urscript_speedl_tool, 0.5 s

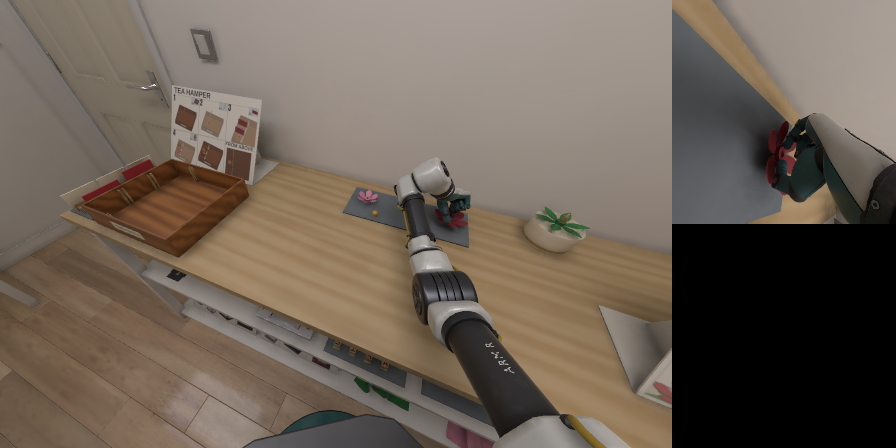R 386 481 523, 38 86 -33, 65 0 76, 8, tips 17 30 106, 18 62 107, 6 44 65, -10 40 59, -21 40 53. Base. Camera 506, 2 70 72, 100 -3 0

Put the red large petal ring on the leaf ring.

speedl(in_tool([-0.204, 0.097, 0.004, -0.29, 0.00, -0.51]), a=5)
rq_move(242)
set_thumb([0.000, 0.001, 0.001])
set_index([-0.002, 0.001, 0.002])
set_middle([0.000, -0.001, 0.006])
set_ring([0.000, 0.002, 0.001])
set_little([-0.001, 0.000, 0.003])
set_base([0.000, 0.000, 0.000])
